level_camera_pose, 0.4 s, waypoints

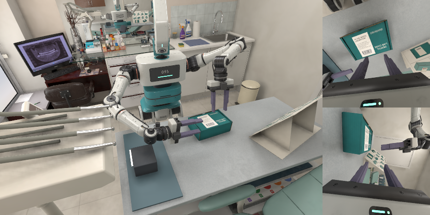R 166 591 660, 94 10 34, 10 -99 3, 60. L 302 575 779, 4 97 -26, 99 0 17, 59. Base. Camera 742, -3 58 82, 100 4 0
R542648415594510534510401503060 L576644445504597474599500517059 B500500500

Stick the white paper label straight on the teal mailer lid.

R541648415 L580639449504597475599500517061
